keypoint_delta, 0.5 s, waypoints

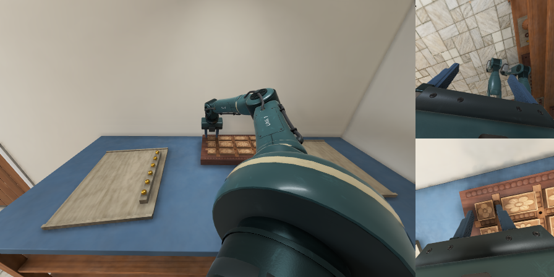R 22 404 743, 0 93 36, 100 0 0, 50. L -379 323 -179, -1 100 0, 54 1 84, 110. Base. Head -57 30. Camera 471, 0 50 87, 100 0 0

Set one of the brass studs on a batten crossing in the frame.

R515413430501511462501510462 L500500500 B500500500 E501500
